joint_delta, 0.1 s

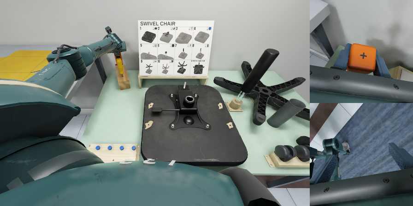R joints 86 105 -81 130 -86 93 -154, 268 -422 251, -1 0 -100, 0 -100 0, 110. L joints 71 49 -75 36 38 -40 -123, 652 670 199, 55 60 -58, 74 -68 -1, 42. Torso joints 261. Base. Head 32 48. Camera 97 42 588, 57 35 -74, 52 -85 0

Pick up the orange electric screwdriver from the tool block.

R500501500500500499499500 L522519507533505468485490 B500500500
